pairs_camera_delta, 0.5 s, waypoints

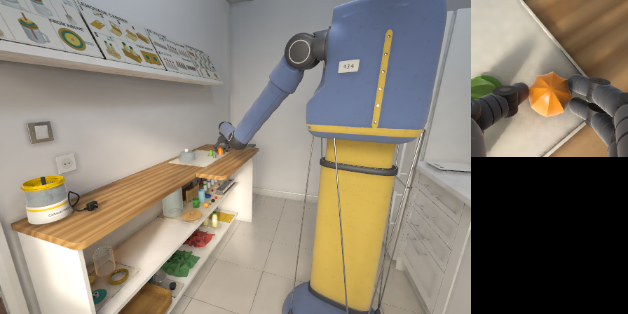R -134 -58 1927, -27 70 66, 87 -12 48, 47, tips 0 -36 176, 15 31 178, -15 36 178. Base. Camera 1328, 0 -97 -26

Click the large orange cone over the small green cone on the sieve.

position x=-16 y=-35 z=-45 grip=-15 thumb thumb_x=+0 thumb_y=+8 thumb_z=-2 index index_x=+0 index_y=-5 index_z=-1 middle middle_x=+0 middle_y=-6 middle_z=-1 | base forward=+0 left=+0 turn_left=+0.0
